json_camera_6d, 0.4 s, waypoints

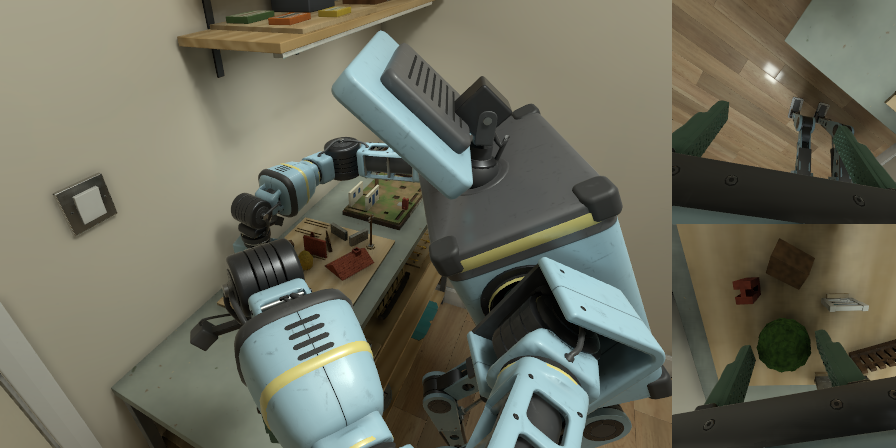R -183 142 1033, 4 83 56, 96 12 -25, 64. L -67 230 555, 5 83 55, 9 -56 83, 110. Base. Camera 741, -4 -83 -56
{"right": {"position": [-0.183, 0.142, 1.033], "rotation": [0.275, -0.549, 0.789, 0.961, 0.124, -0.248], "gripper": 0.064}, "left": {"position": [-0.067, 0.230, 0.555], "rotation": [-0.995, -0.009, 0.101, 0.089, -0.556, 0.826], "gripper": 0.110}, "base": [0.000, 0.000, 0.000]}

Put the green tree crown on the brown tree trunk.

{"right": {"position": [-0.183, 0.150, 1.038], "rotation": [0.275, -0.550, 0.789, 0.961, 0.125, -0.247], "gripper": 0.064}, "left": {"position": [-0.067, 0.230, 0.555], "rotation": [-0.995, -0.009, 0.101, 0.089, -0.556, 0.826], "gripper": 0.110}, "base": [0.000, 0.000, 0.000]}
